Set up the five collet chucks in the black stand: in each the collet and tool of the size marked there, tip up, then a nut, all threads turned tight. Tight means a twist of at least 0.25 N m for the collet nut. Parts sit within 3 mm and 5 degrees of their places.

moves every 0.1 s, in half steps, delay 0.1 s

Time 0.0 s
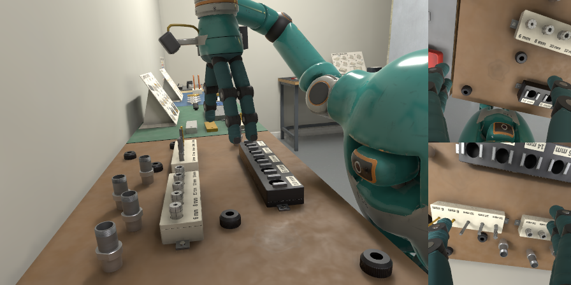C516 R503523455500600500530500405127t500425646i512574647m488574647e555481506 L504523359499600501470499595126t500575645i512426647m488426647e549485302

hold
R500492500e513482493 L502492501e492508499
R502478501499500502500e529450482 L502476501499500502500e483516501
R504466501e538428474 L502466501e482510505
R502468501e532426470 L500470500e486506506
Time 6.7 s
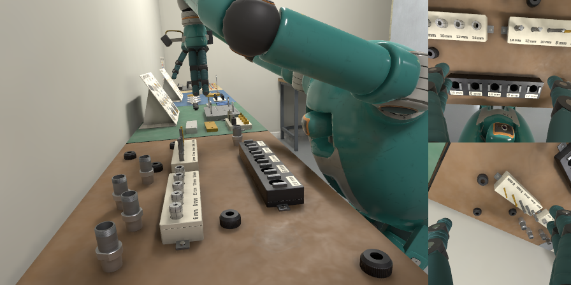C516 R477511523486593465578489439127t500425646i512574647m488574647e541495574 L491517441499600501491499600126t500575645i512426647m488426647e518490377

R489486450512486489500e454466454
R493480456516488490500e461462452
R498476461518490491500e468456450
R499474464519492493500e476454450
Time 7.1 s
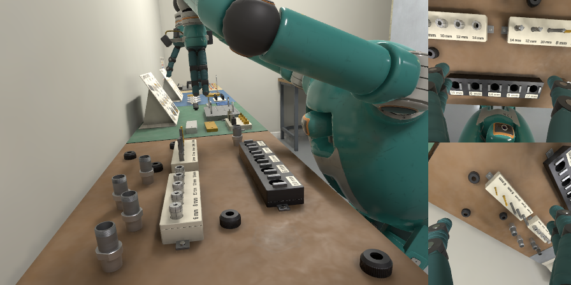C516 R475507514497597475583488445127t500425646i512574647m488574647e532486564 L491517441499600501491499600126t500575645i512426647m488426647e518490377

R501470469518494495500e484454453
R504470474518496497500e489458457
R505470478517496499500e494462460
R505470483515498499500e497464463
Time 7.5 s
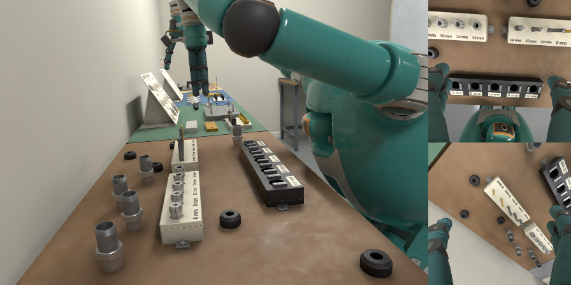C516 R476500508500599488585494447127t500425646i512574647m488574647e529477554 L491517440499600501491499600126t500575645i512426647m488426647e518490377

R507470485513500500500e501466469
R506474489513500500500e503470471
R505478491510500501500e503476476
R504484493508500501500e504482482
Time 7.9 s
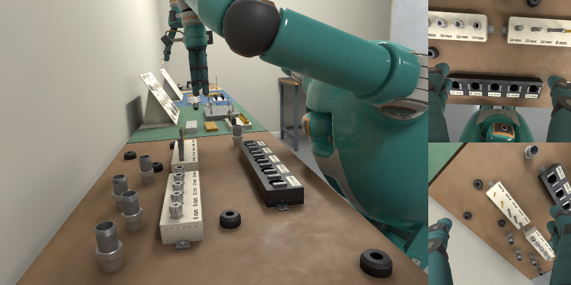C516 R477495506500600496585498447127t500425646i512574647m488574647e529471549 L491517441499600501491499600126t500575645i512426647m488426647e518490377

R503488497506500500500
R503492499
hold
hold
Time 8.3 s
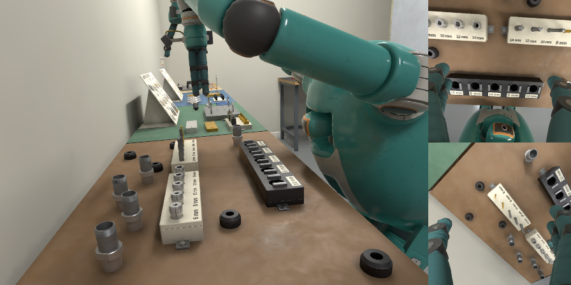C516 R478493505500600500585500447127t500425646i512574647m488574647e530469546 L491517441499600501491499600126t500575645i512426647m488426647e518490377

R508514501500494500500t500504500i500496500m500496500 L492506493t500496500i500504500m500504500e504492493
R518528504500488500500t500512500i500488500m500488500 L481514486t500488500i500512500m500512500e509486486
R527542507500480500500 L469522478t500488500i500512500m500512500e510486482
R537554508500474500500t500510499i500490499m500490499 L460528468t500490500i500511500m500511500e511486478
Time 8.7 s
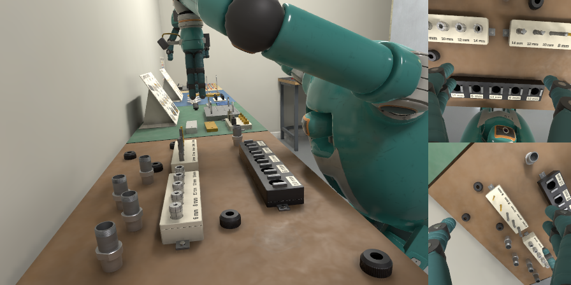C516 R481497506500600500588500453115t500433646i512565647m488565647e531470549 L488519438499600501491499600115t500567646i512435647m488435647e519488376

R542558507500472500500t500507500i500489500m500489500 L453532464t500493500i500511500m500511500e509492480
R542560507498472499500t500506500i500489500m500489500 L449536461t500495500i500511500m500511500
R541562509499472497500t500506500i500488500m500488500 L446538460t500495500i500511500m500511500
R541560509501472498500t500506500i500489500m500489500 L448536460500500500500t500494500i500511500m500511500
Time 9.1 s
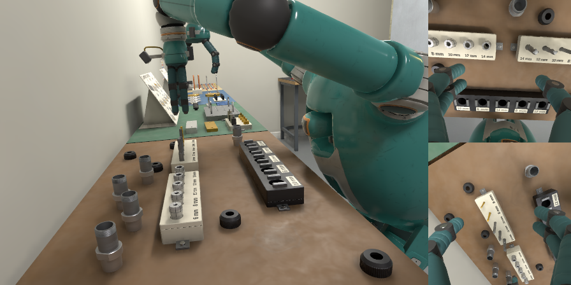C516 R491512508500600500597500475090t500444646i512550647m488550647e536477561 L476528429500600501491499600090t500557646i512450647m488450647e520489371

R541560509500470500500t500507500i500488500m500488500 L448538460t500492500i500511500m500511500
R542560507498470499500t500508500i500488500m500488500 L448538460t500491500i500511500m500511500
R542560507499472497500t500509500i500488500m500488500 L448536460t500491500i500512500m500512500
R543562509501472498500t500509500i500489500m500489500e526520529 L448536460498502499500t500491500i500512500m500512500
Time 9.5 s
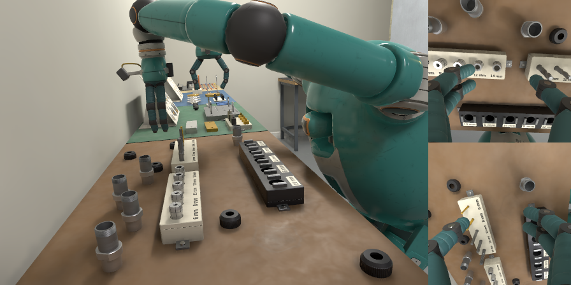C516 R500525509500600500600500497067t500453646i512536647m488536647e541483569 L465536420500600501491499600067t500547646i512463647m488463647e518495370

R543562509500472500500t500509500i500495500m500495500e529518528 L449538463t500491500i500505500m500505500
R542560507498472499500t500509500i500496500m500496500 L449536463t500492500i500505500m500505500
R541560509498472499500t500512500 L448536460t500489500
R541560509501470498500t500502499i500496499m500496499 L448538460t500497499i500504499m500504499
